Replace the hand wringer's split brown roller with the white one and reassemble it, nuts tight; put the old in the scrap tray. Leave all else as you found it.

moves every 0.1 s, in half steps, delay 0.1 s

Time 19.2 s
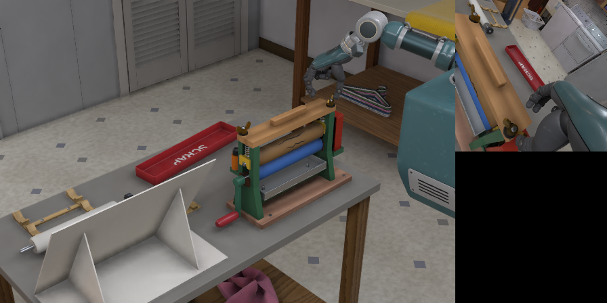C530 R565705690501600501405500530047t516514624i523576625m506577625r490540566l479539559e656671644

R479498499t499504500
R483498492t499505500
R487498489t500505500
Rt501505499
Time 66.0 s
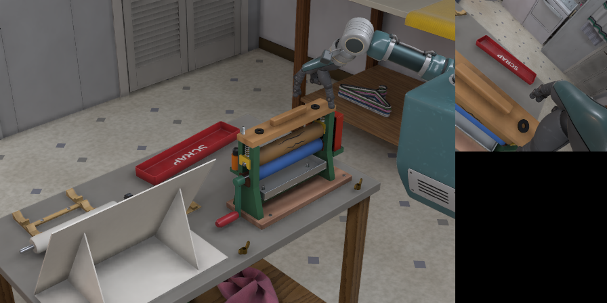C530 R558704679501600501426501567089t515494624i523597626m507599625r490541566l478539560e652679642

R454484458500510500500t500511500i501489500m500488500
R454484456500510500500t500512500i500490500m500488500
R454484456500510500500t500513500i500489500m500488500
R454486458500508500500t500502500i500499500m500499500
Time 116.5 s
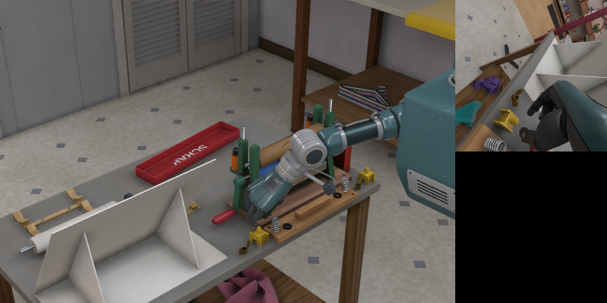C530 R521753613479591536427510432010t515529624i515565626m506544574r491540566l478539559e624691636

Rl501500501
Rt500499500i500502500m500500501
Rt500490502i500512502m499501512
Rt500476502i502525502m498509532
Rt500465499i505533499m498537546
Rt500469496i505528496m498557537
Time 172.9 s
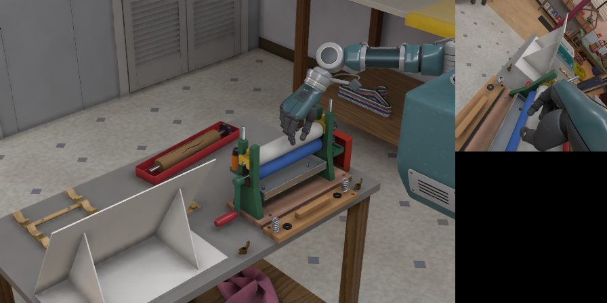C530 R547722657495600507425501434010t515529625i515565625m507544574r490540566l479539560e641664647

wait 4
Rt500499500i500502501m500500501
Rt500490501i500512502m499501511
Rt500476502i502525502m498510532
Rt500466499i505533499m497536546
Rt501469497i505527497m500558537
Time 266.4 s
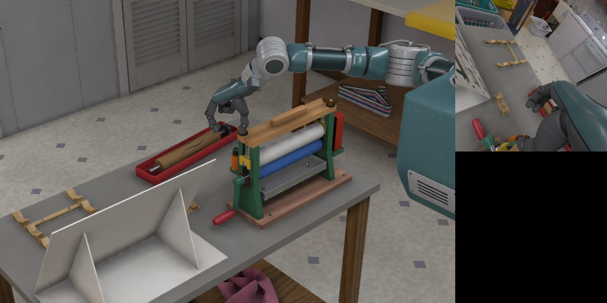C530 R500706643502600500405502530049t514513625i524576625m506577625r490540566l479539559e605664641

R516500554t500505500
R541500539t499506500
R555500515t497504499
R558500485t496501499e554502517
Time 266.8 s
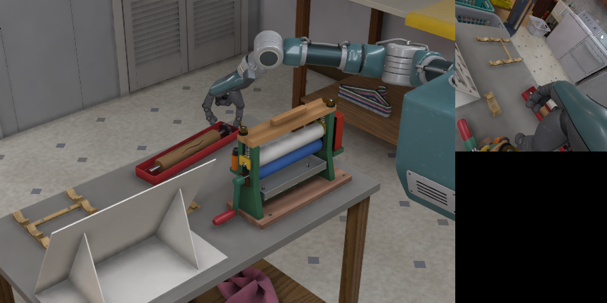C530 R501705653501600500405501530043t519519625i524576625m506577625r490540566l479539559e606663641

R543500458e542502512
R518502440t497495500
R485502440t499494501
R459500453t501495501
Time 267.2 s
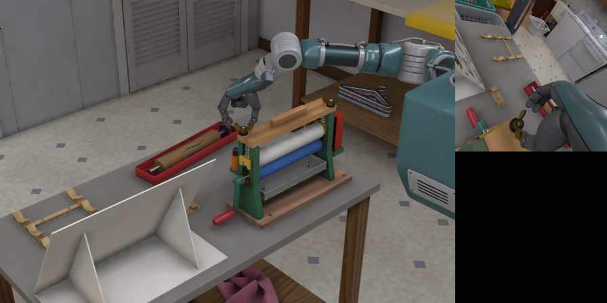C530 R510705648501600501405501530040t513521623i524576625m506577625r490540566l479539559e615664644

R445500479t503497501
R445500510t504500500
R460498537t504502500
R484498551t503504500
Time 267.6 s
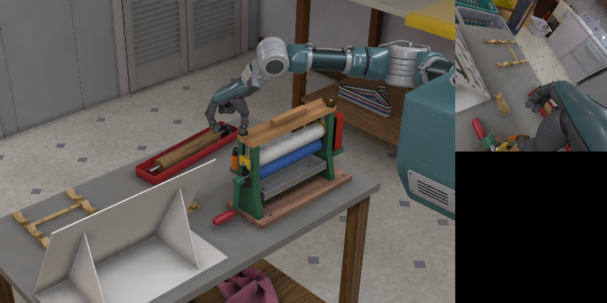C530 R500706643502600500405502530049t514513625i524576625m506577625r490540566l479539559e605664641

R513498552t501505500
R541500539t499505500
R555500515t496504500e552498520
R559500487
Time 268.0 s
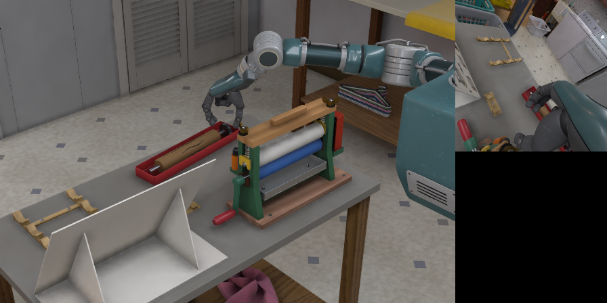C530 R501706653501600500405501530043t520518625i524576625m506577625r490540566l479539559e606663641

R544500460t495498500
R518502442t497496500
R487500441t499495500
R464500456t501495500
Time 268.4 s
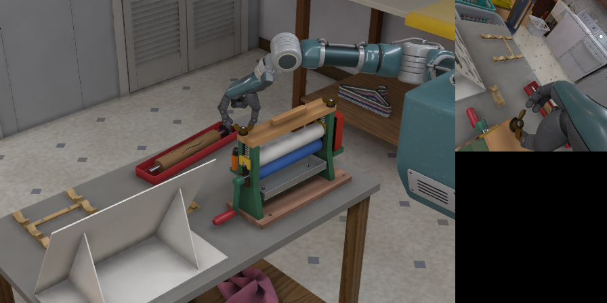C530 R509706647501600501405501530041t512520624i524576625m506577625r490540566l479539559e613664644

R457500478t503497500
R463500499t504499500
R473500509t505502500
R482498511t504504500
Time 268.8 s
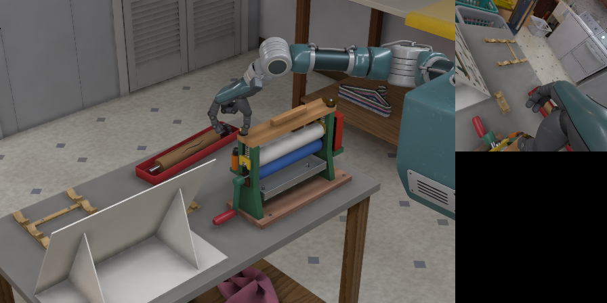C530 R503706643502600500405501530049t513513624i524576625m506577625r490540566l479539559e607664642

R487498507t503507500
R493498504t501508500
Rt500510500
Rt499511499
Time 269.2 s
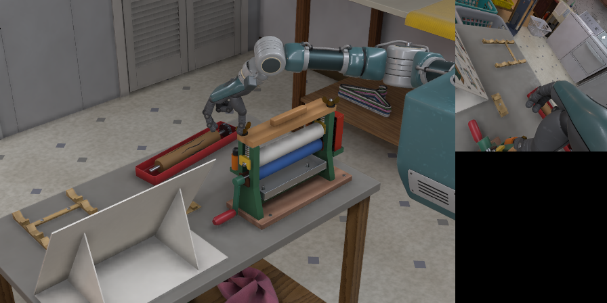C530 R500706645502600500405501530051t517511625i524576625m506577625r490540566l479539559e605664641

Rt499512499
Rt498512499
Rt498512499
R497498505t497511499
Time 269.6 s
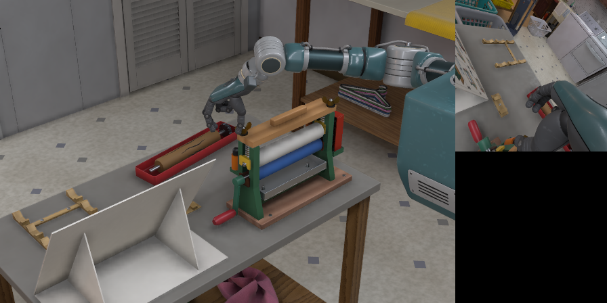C530 R500706645501600500405501530047t517515625i524576625m506577625r490540566l479539559e605664641

R497498513t497511499
R496496517t497511498
R494496518t496511498
hold
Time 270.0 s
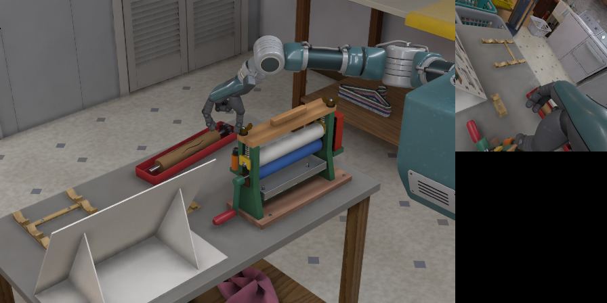C530 R500706646501600500405501530045t518516625i524576625m506577625r490540566l479539559e604664640

R496498509t494511498
Rt492512498
hold
Rt491513498
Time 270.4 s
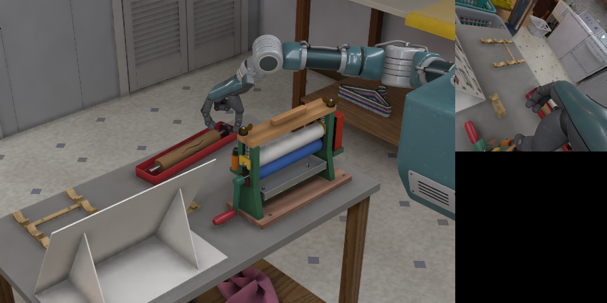C530 R499706647501600500405501530046t519515625i524576625m506577625r490540566l479539559e604664640

Rt490513498
R502496510t490514497
R503496514t489514497
R504498517t489514497
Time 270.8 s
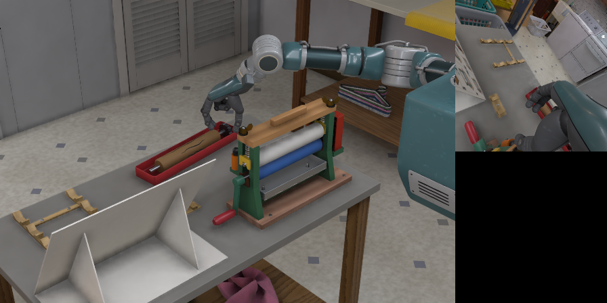C530 R499706647501600500405501530046t518516625i524576625m506577625r490540566l479539559e604664640

R502496518
Rt488513497
Rt487513497
Rt486513497
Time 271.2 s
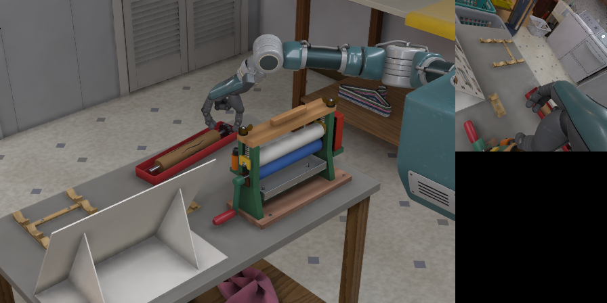C530 R499706648501600500405501530044t519517624i524576625m506577625r490540566l479539559e604664640

hold
Rt485513497
R502496508
R500496498t484513496
R498494490t484513496
R496490484
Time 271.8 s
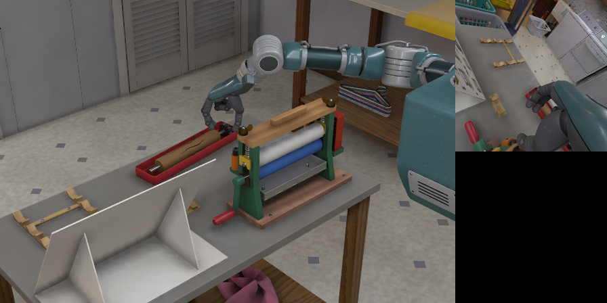C530 R499706647501600500405501531043t514518624i524576625m506577625r490540566l479539559e604664640

R498482486
R502474491t492508498
R503468495t495502499
R503466495500498500500t504494502
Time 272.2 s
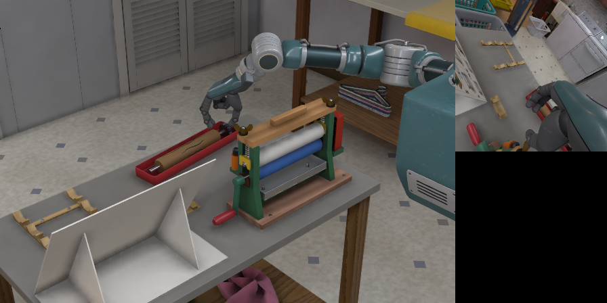C530 R499703645501600500405501530032t503529621i524576625m506577625r490540566l479539559e604663640

R502470493t510490503e499480504
R500472494t510490503
R503468495t507494501
R507462496
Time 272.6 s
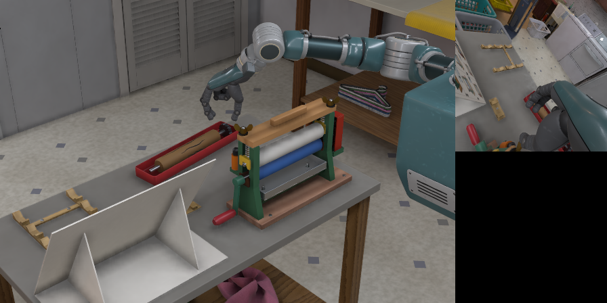C530 R499696644501600500404501530043t514519625i524576625m506577625r490540566l479539559e604659641

R525460492
R544468485
R560476483
R565484481
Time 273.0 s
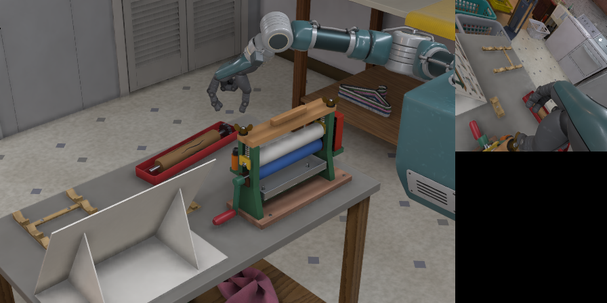C530 R506689642501600500405501530044t515518624i524576625m506577625r490540566l479539559e610657644

R553492482
R536496487
R516498492
hold
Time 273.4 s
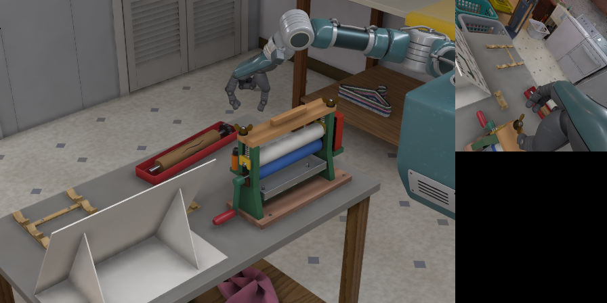C530 R514688640501600500405501530044t515518624i524576625m506577625r490540566l479539559e617657646

hold
hold
hold
hold
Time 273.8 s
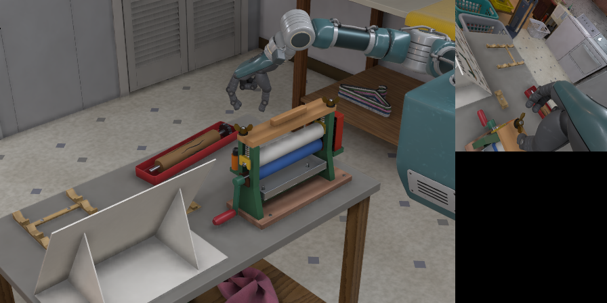C530 R515688640501600500405501530044t515518624i524576625m506577625r490540566l479539559e617657646

hold
hold
hold
hold
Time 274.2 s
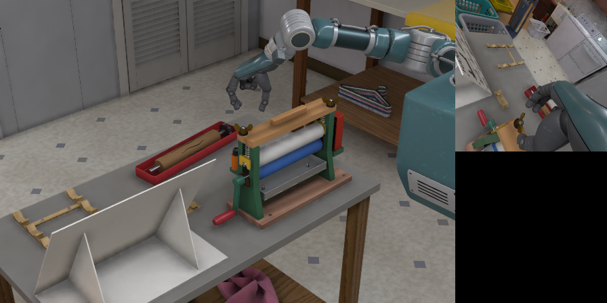C530 R515688640501600500405501530044t515518624i524576625m506577625r490540566l479539559e617657646

done
